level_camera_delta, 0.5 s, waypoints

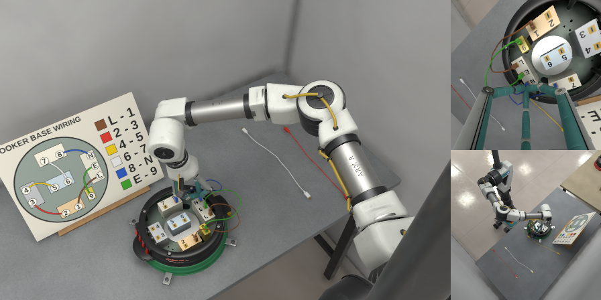R -62 1015 686, 22 96 14, -87 13 48, 0, tips 0 -8 199, 4 3 198, -5 3 199. Base. Camera 1127, 1 77 64, 100 -1 0

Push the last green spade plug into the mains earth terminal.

R500512500500500500500t500504499i497498499m506496498 B500500500
